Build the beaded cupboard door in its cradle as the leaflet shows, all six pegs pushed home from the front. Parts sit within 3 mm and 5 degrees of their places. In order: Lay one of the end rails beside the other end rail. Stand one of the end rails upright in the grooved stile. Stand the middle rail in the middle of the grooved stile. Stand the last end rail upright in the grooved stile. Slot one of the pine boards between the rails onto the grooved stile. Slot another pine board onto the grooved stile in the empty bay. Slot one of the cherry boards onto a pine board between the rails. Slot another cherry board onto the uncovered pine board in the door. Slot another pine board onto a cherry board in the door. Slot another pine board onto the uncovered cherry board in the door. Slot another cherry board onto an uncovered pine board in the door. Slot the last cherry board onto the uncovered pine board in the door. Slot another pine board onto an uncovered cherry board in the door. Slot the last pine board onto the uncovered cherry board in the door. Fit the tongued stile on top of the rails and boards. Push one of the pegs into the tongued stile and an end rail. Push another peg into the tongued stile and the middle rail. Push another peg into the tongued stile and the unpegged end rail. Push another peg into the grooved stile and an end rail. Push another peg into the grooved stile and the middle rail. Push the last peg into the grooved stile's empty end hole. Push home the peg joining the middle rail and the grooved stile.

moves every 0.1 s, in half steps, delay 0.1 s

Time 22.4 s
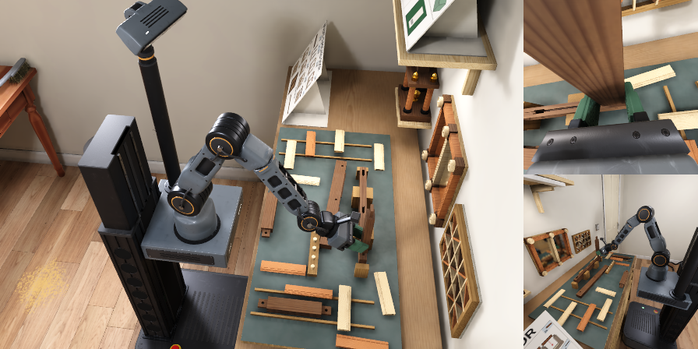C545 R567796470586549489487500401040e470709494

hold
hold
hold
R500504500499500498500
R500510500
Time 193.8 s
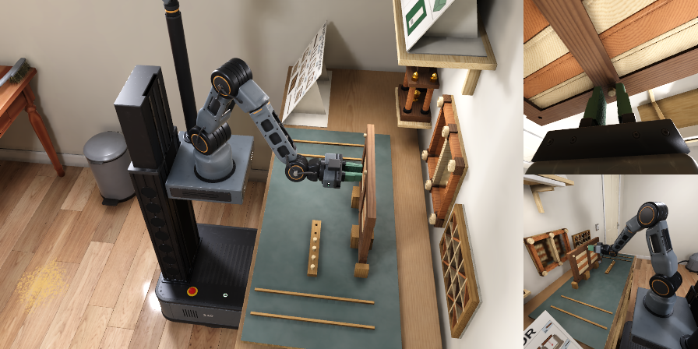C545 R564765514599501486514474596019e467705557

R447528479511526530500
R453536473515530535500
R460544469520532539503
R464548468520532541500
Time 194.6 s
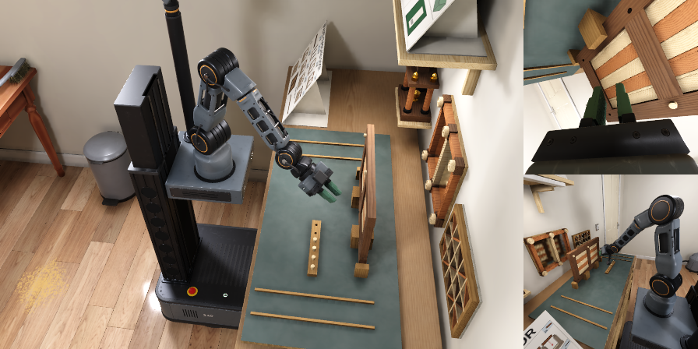C545 R546784501567560456569472567022e459702563

R468552472532532538500
R466550473534530538500
R467550475538530538500
R469552479540530537500
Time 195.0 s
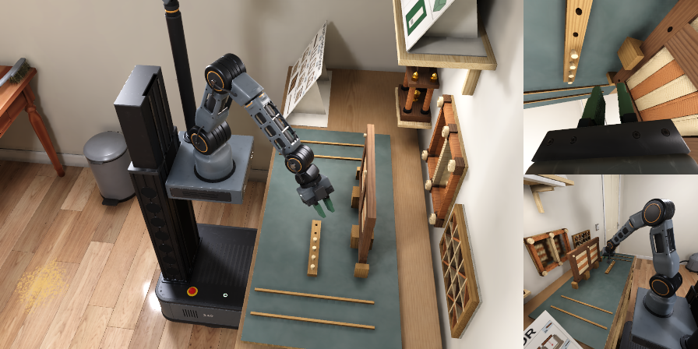C545 R539796495536586464589480542022e466705557

R473552483541528534500
R475554487543526534500
R477554488541524530500
R485544491532518523500
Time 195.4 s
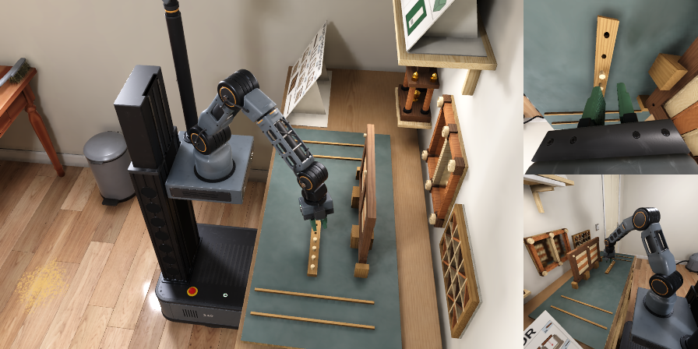C545 R533808492508599490598494518022e476713545

R490530498520510515500
R494516501510504507500
hold
hold
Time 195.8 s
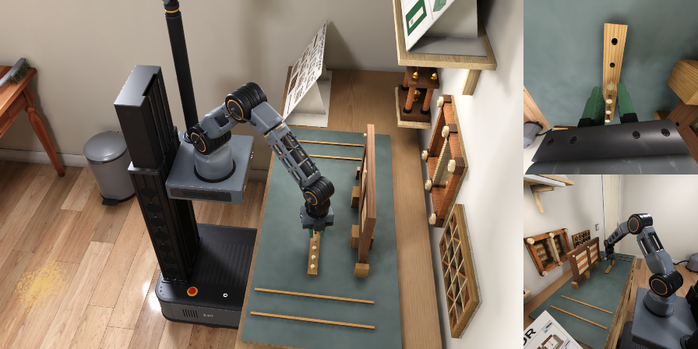C545 R532812491501600500599499513022e479717541

hold
R500504500
R500512500
R499520498
R499526498
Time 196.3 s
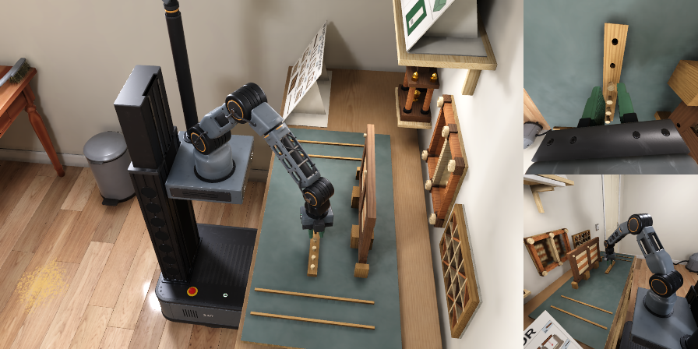C545 R532814491501600499599499513022e480718540

R500524500
R500520500
R500514500
R500508500500500500484
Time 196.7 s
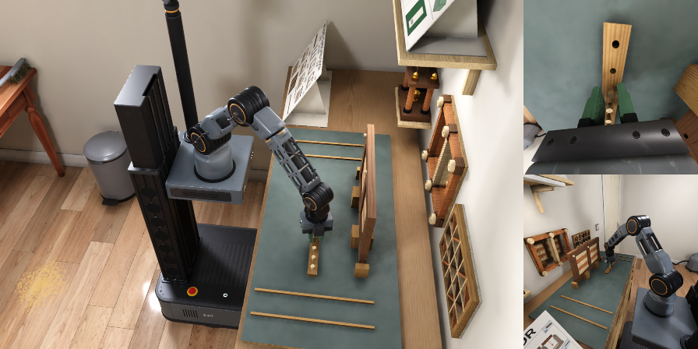C545 R532819491501600499599499513022e482720539

hold
hold
hold
hold
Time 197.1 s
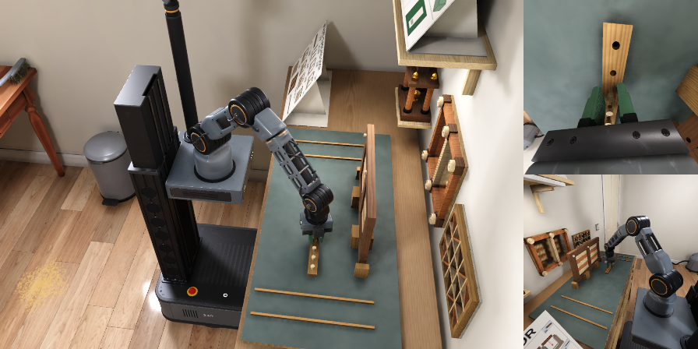C545 R532819491501600499599499513017e482720539

hold
hold
R500494500
R500486500
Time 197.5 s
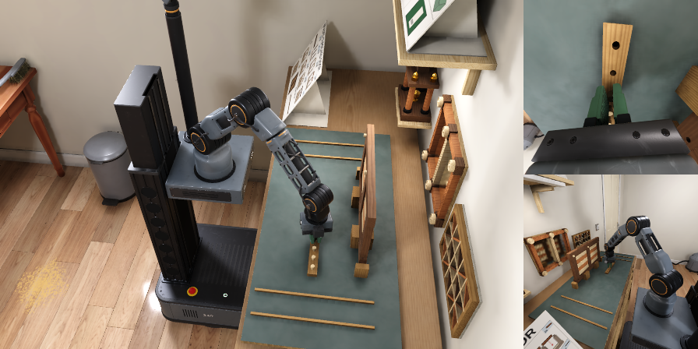C545 R532819491501600499599499513011e482720539

R500472500
R499456498497498499500
R502446495487494495500
R506440489475490489500
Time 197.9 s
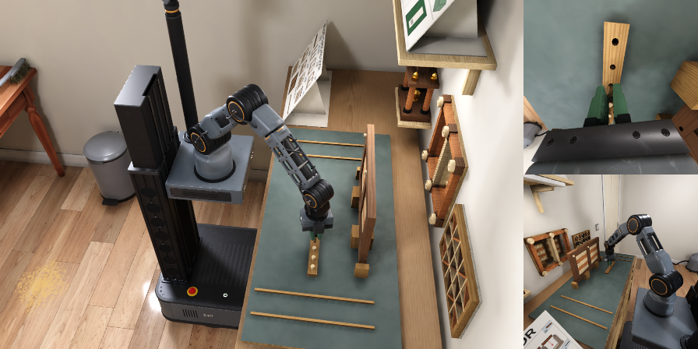C545 R532812491502600497599499514011e478715542

R510442483463482481500
R514450477455476476500
R517452473451472473500
R517454475453472473500
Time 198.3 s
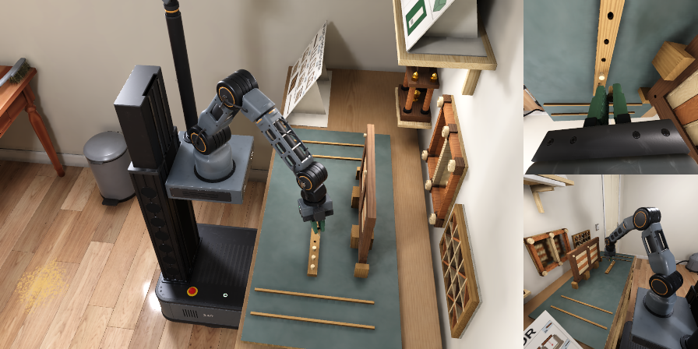C545 R535799486519593470595491531011e470708551

R517454475455470472500
R520454476459470472500
R523454477461470471500
R523454477463468470500
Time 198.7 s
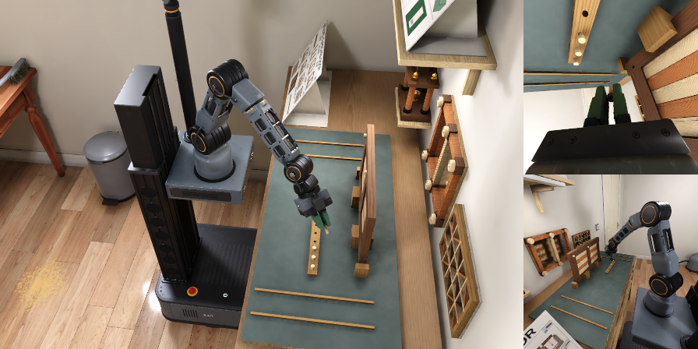C545 R539789481546573449582486555011e464705555

R523454479465468470500
R523454479468468468500
R522456481470466467500
R523456483471464469500
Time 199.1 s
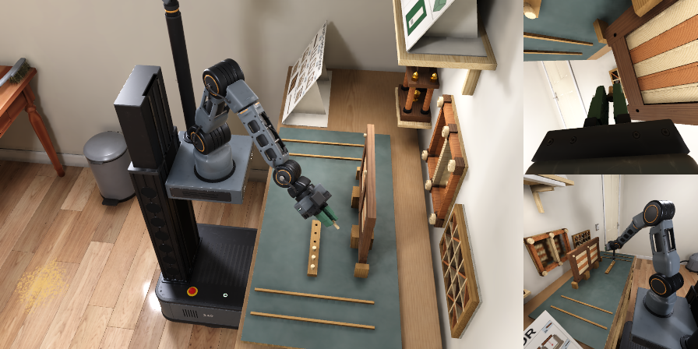C545 R544779477573545449562486577011e463705552

R526456484473462468500
R529458485473460468500
R530462485476460469500
R532466488478460470500
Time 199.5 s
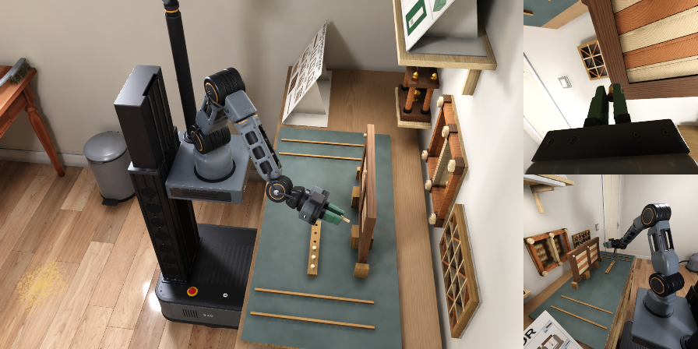C545 R550770473593516468534493594011e465710542

R527476492483470477500
R520488496488480488500
R510494498493490494500
R504498498
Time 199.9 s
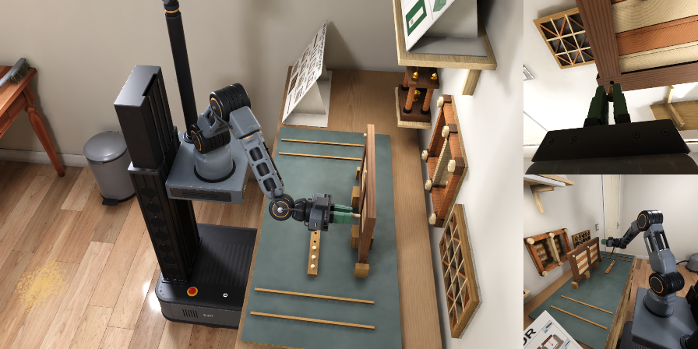C545 R554766472599501486514500599011e468714536

hold
hold
R504500498
R508498499
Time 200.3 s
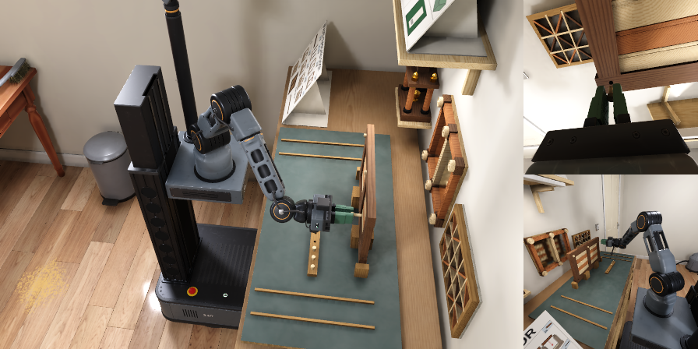C545 R555765472599500487513501599011e469715535

R514498498500498500500
R518498496
R518500496502498499500
R517500499
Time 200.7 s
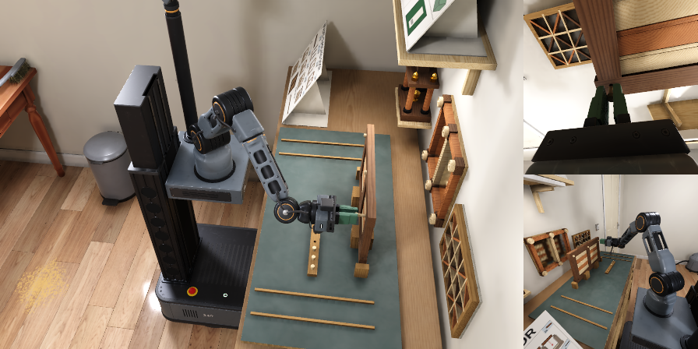C545 R559765471599500488512501599011e470716534

R517500499
R516500497
R514500498
R508500499
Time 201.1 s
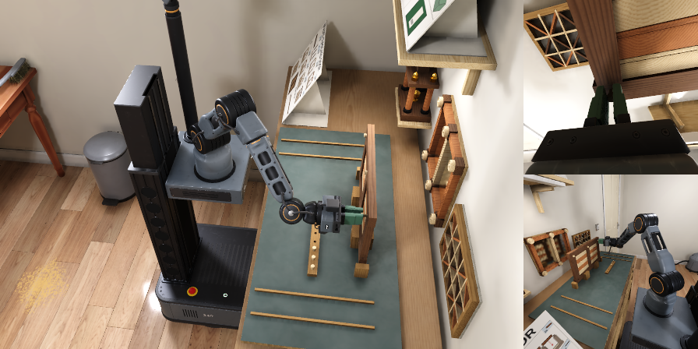C545 R562765471599500489511500599011e472718534

R504500500
hold
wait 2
R502498499
R506498499
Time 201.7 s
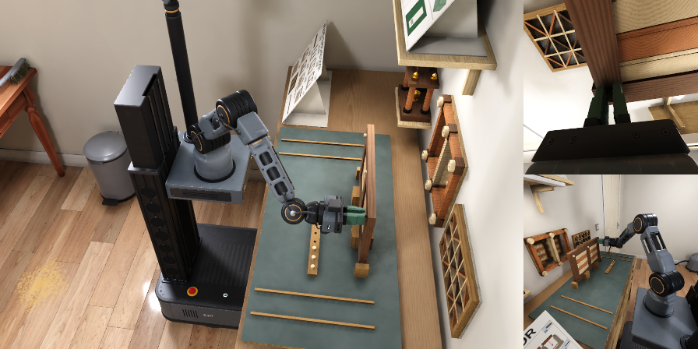C545 R563765471599500488512500599011e473718534

R508500499
R506500499498500501510
R504500500498500501508
hold
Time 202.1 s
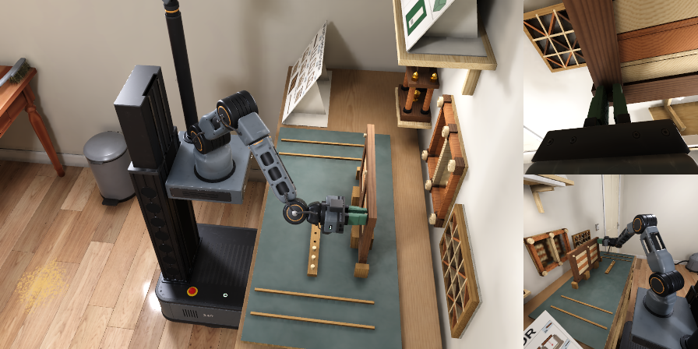C545 R564765470599500488512501599011e473718534

hold
R497500499
R493500499
R486500502502502499500
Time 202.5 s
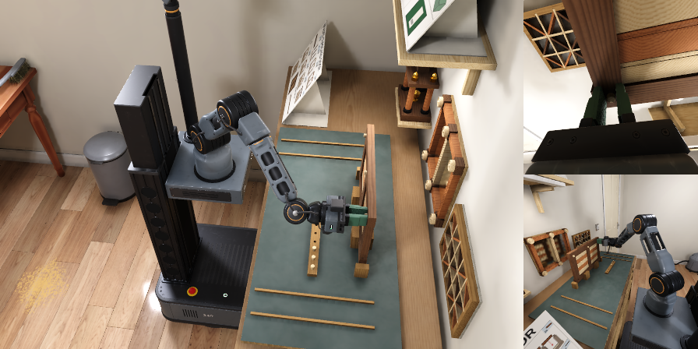C545 R564765470599500488512501599019e473718534

R469502505503506503500
R457506506508512508500
R452516506515524515500
R454528505523536523500
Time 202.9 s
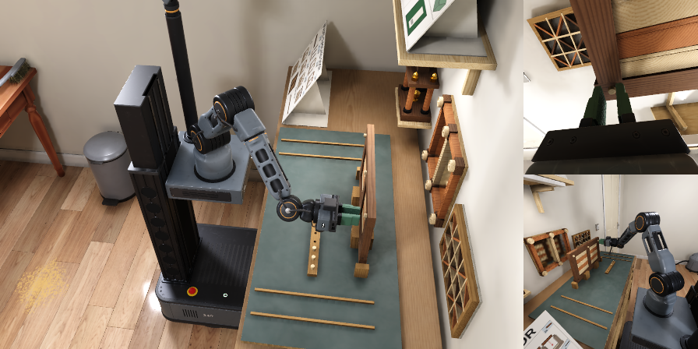C545 R557766471598504481519497598019e468713538

R459538507530542528500
R466544506533546529503
R468548507535544530500
R468550507535544530500
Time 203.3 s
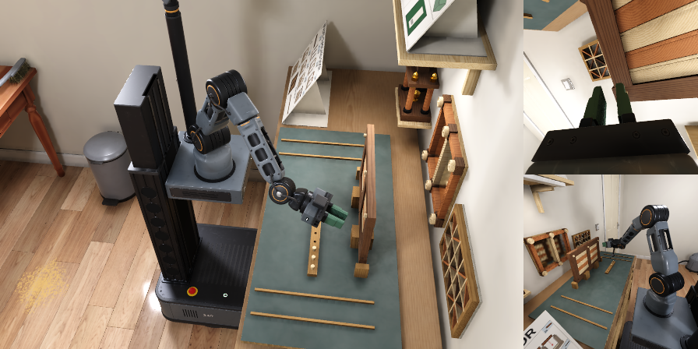C545 R548775473584531455551483584019e465707548

R470550507535542530500
R472552510539542529500
R473552512541540528500
R473552514541540528500
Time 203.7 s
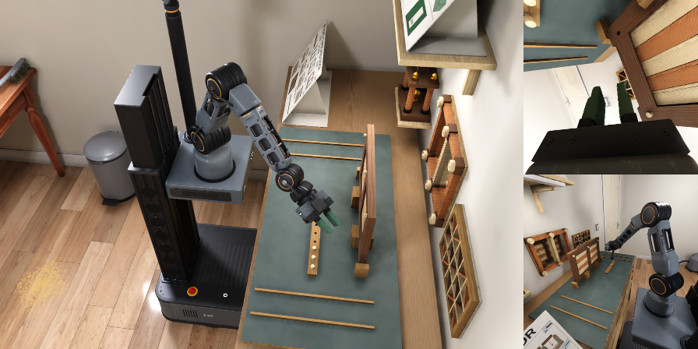C545 R542786474557561446579477557022e466706552

R473552514543540529500
R474552516547540527500
R475552518550538524500
R478552519552538525500
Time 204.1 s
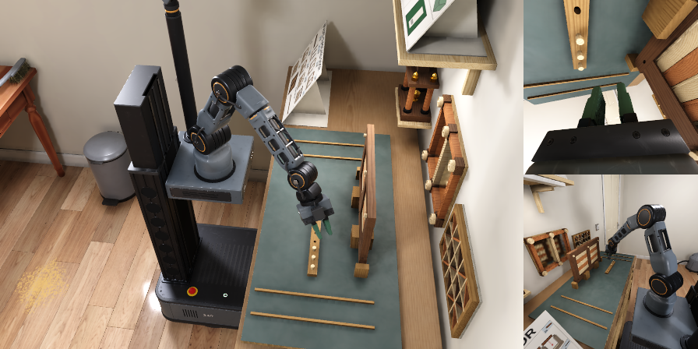C545 R536798478527587459596481522022e472710547

R480552520552536525500
R482550519549532522500
R487542515538524516500
R491530510526514510500
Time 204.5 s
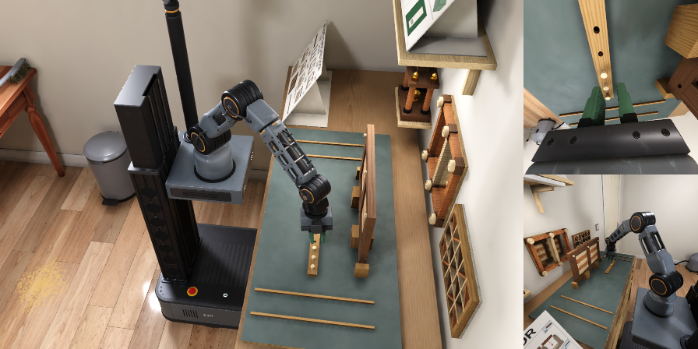C545 R532809482504600491600495492022e479718538

R496514506513506505500
R498504501
hold
hold
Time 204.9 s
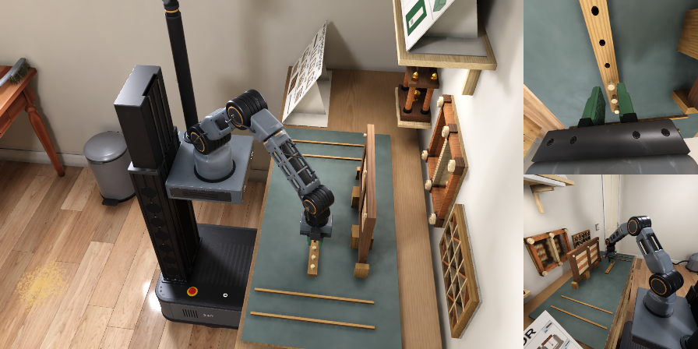C545 R531812483500600499599499487022e480720536

R500506500
R500512500
R499520498
R499524498
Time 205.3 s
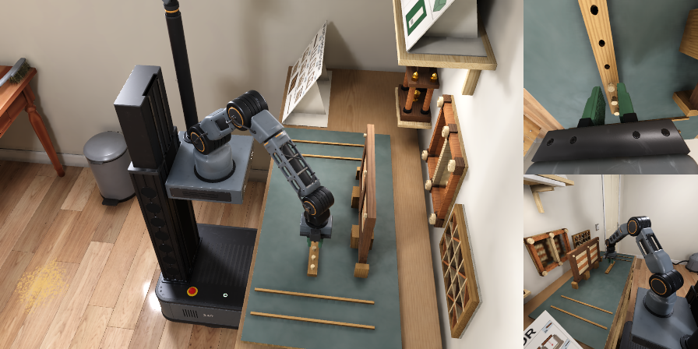C545 R531814483500600499599499487022e481721536

R500524500
R500520500
R500514500
R500508500500500500484
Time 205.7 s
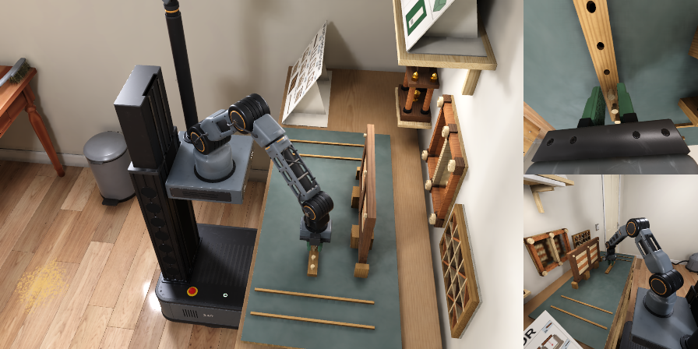C545 R531819482500600499599499487022e482723534

R500504500
hold
hold
hold
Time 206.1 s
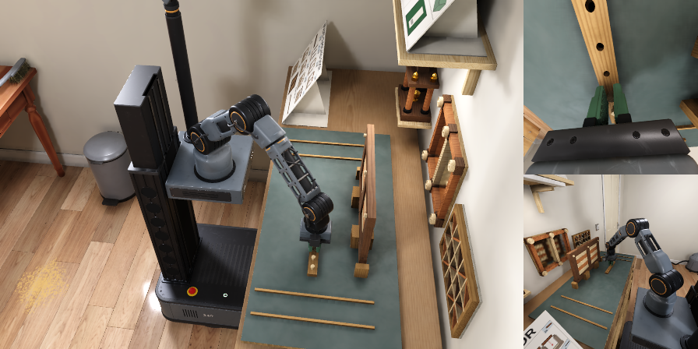C545 R531819482500600499599499487012e482723534

hold
R500498500
R500494500
R500486500
R500468500
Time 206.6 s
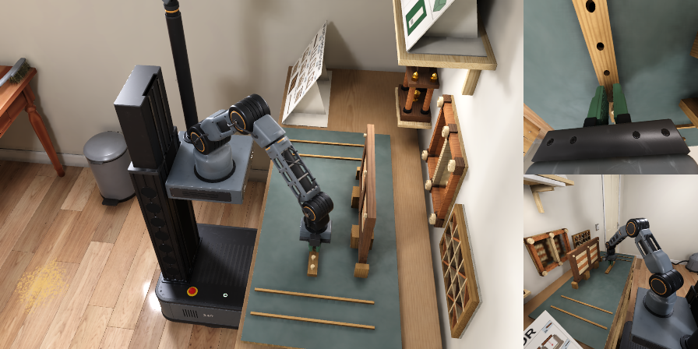C545 R531818482500600499599499487011e482722535

R502452504499504498500
R505444515492518492500
R511446530486532484500
R516460547483552472500
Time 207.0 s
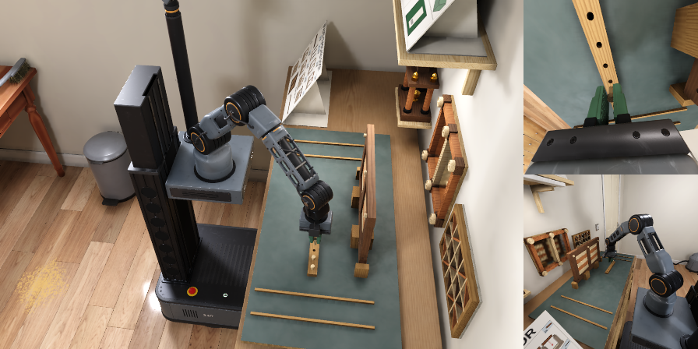C545 R532808485505600495597494478011e479718539

R519478557486568463500
R520490561491574456500
R521498558496576451500
R521502558504572448500
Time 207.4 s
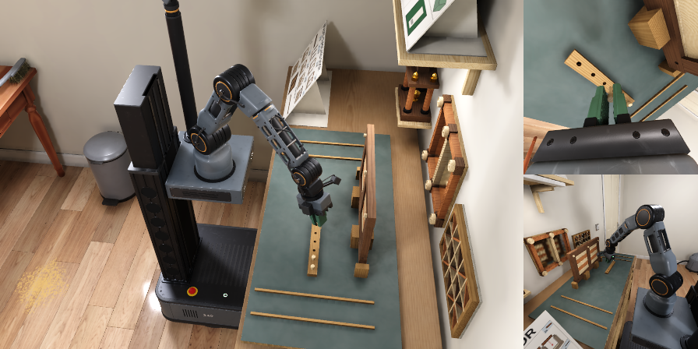C545 R537804499530592475561462431011e469707554

R520504557509564446500
R518504551515556450500
R516504547519546454500
R517504545520542456500
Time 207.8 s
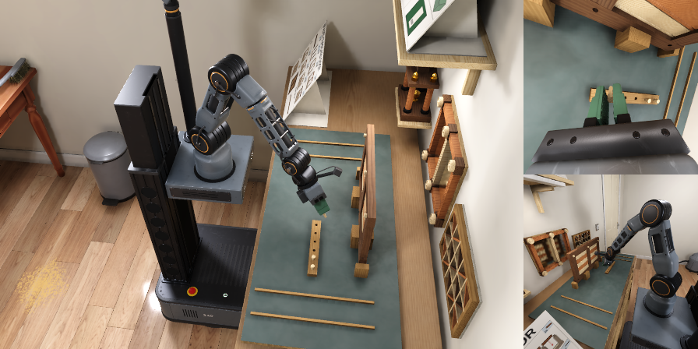C545 R541804510550580467510456411011e466704560

R518504547525540452500
R520504550530538450500
R520506555537538449500
R521508558545538443500
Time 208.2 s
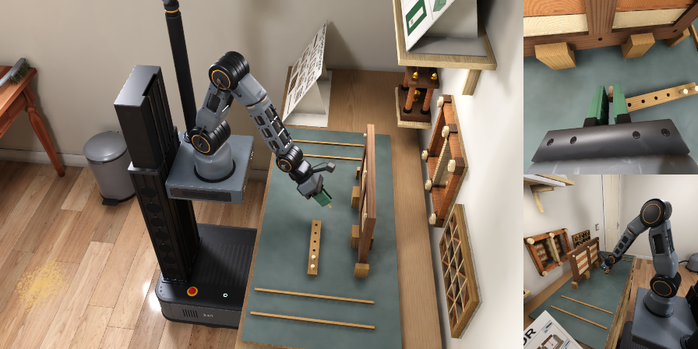C545 R545805521567565465469482407011e467704562

R525508563556538438500
R526508565564534437500
R526508565567528438500
R528508564571522438500
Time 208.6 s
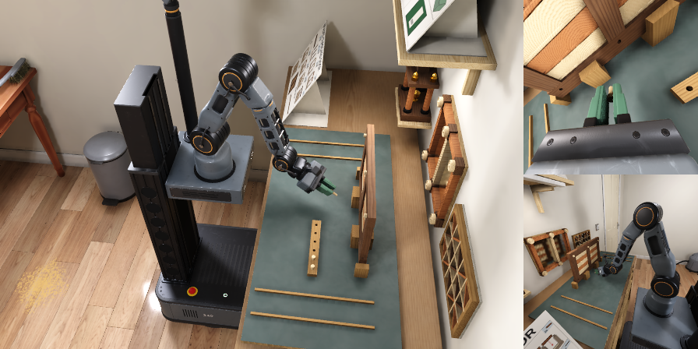C545 R550807536585543471452542423011e477708563

R529508561576518440500
R531510561581512440500
R538508557580504443500
R547508552572498449500
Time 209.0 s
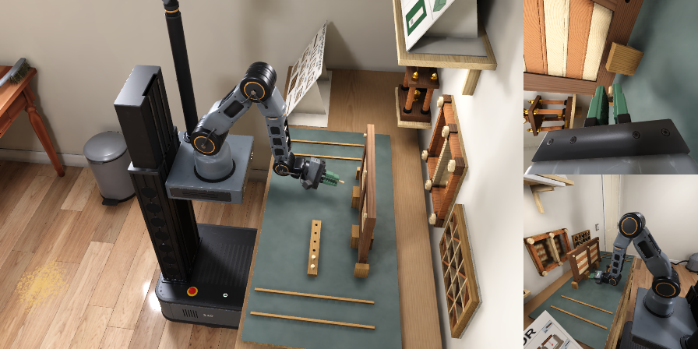C545 R558809550597517481478593469011e492718563

R548508540558496457500
R540508522536496473500
R526506508518496486500
R512502503
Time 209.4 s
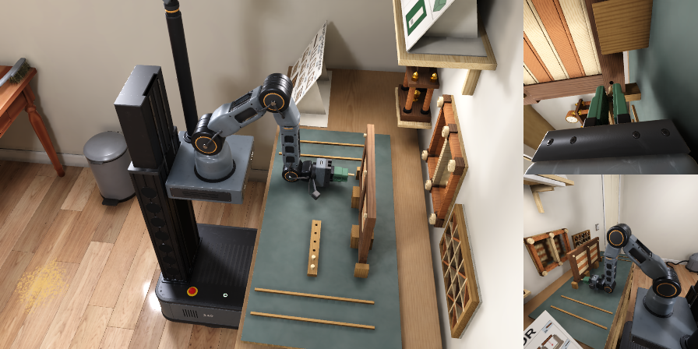C545 R566811555599500487500600499011e503728565

hold
hold
hold
R502500499
R506500499
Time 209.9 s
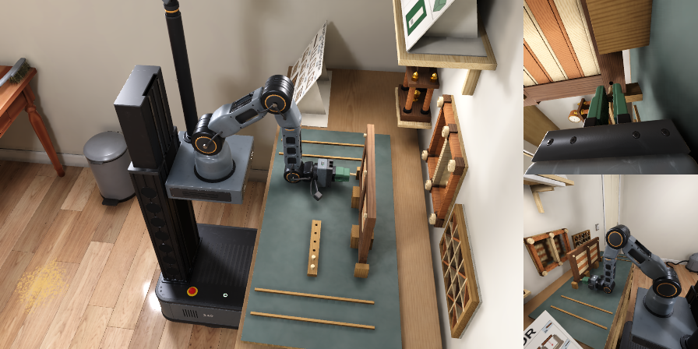C545 R567811556599499487501600499011e503728565

R512500497
R516500497501500502500
R516500497
R513498499
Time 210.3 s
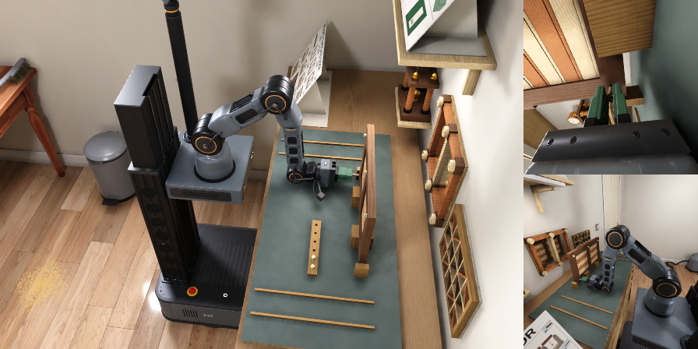C545 R570811555599500487500600499011e503728565

R508500499
R506500499
hold
hold
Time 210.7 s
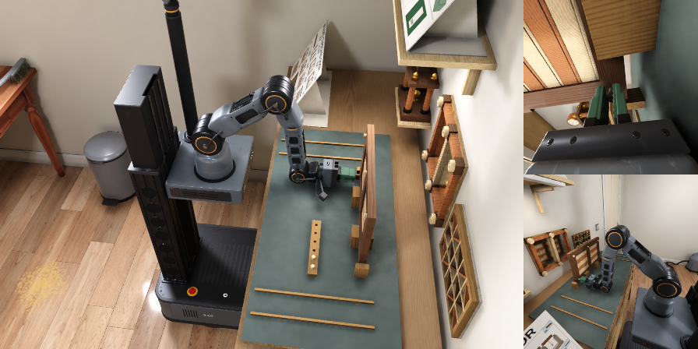C545 R571811555599500487500600499011e503728565

hold
R504500498
R508500499
R513500499
R514500498
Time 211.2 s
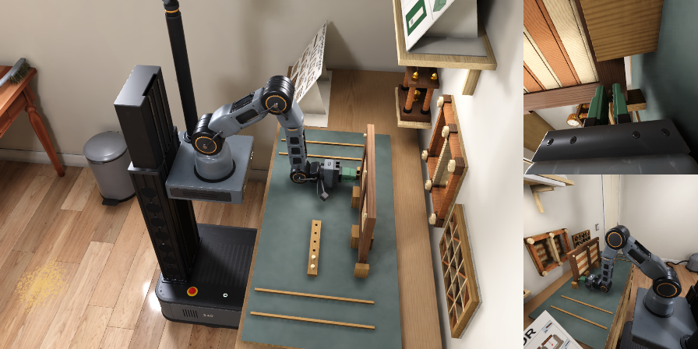C545 R573811555599500487500600499011e503729565

R516498497
R514500498
R510500498
R506500499500500500510
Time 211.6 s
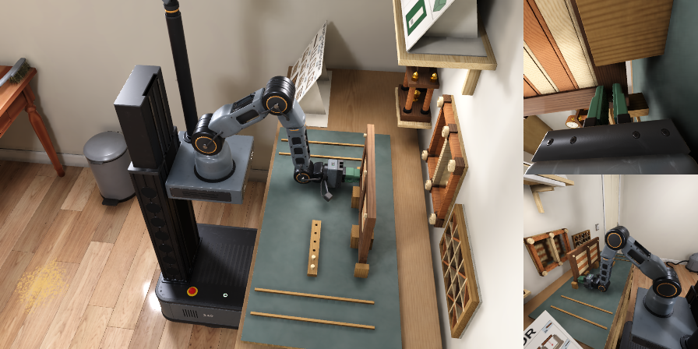C545 R576811554599500487500600499011e504729565

R506500499500500500508
hold
hold
hold
hold
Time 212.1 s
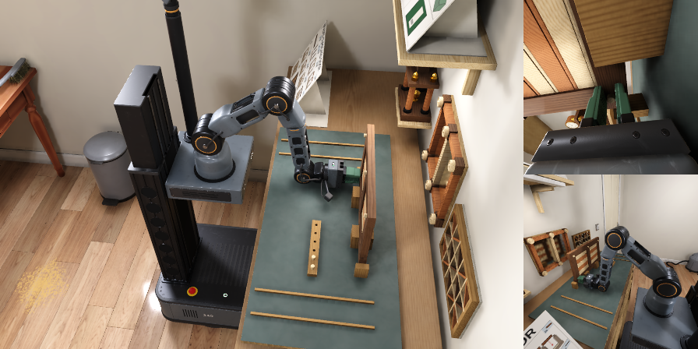C545 R576811554599500487500600499019e504729565

hold
R500498500
R491496500
R472496501
R454494500500502504500
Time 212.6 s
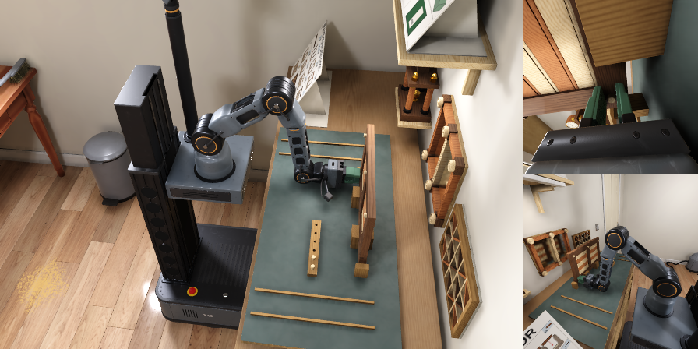C545 R574811554599500487500600499019e503728565

R442490486499504513500
R435486467499508522500
R440484448497510532500
R450486435495510537500
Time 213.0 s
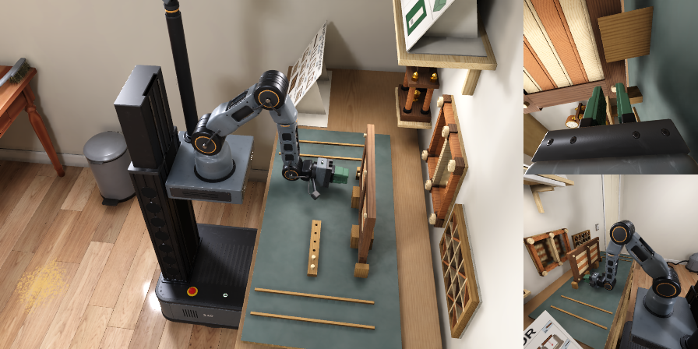C545 R561808550598513483487599499019e492718562

R456488425495512537500
R464490422495512537503
R468490422495512537500
R470490421495512537500
